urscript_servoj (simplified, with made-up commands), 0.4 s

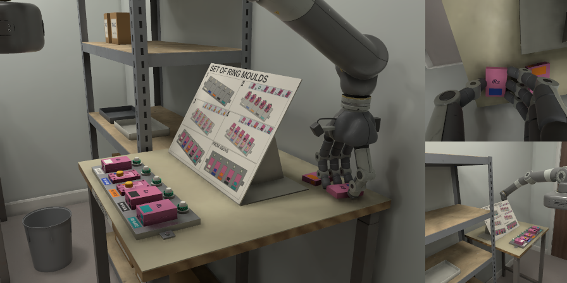R joints 31 89 33 42 -56 67 -103, 749 -231 29, 0 3 -100, 21 98 3, 39, tips 0 -32 175, 30 30 178, 0 30 178, -30 30 177. Torso joints 981. Base. Camera 95 -827 376, 45 85 -28, 89 -46 0
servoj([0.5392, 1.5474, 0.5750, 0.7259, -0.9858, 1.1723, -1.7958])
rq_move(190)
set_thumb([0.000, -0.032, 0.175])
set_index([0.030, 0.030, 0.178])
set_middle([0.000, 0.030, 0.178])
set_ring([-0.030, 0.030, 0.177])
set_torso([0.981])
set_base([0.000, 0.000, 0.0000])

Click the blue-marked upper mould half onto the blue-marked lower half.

servoj([0.6758, 1.3474, 0.5739, 1.0897, -0.9790, 1.0333, -1.4306])
rq_move(215)
set_thumb([0.000, -0.007, 0.166])
set_index([0.030, 0.015, 0.174])
set_middle([0.000, 0.015, 0.174])
set_ring([-0.030, 0.017, 0.174])
